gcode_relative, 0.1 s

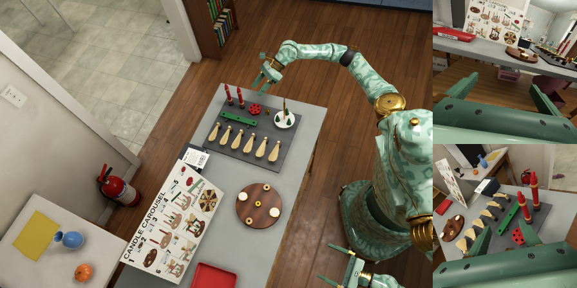R 625 -441 172, 71 41 -57, 33 -91 -24, 59. L 432 288 17, 87 -47 -17, -47 -88 3, 110. Base. Camera 598 398 1263, 18 -46 -87, -98 1 -20

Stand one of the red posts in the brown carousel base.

T1 G91 G1 X6.1 Y-9.9 Z-16.6 A-3.2 B-0.7 C-0.8 S48.8
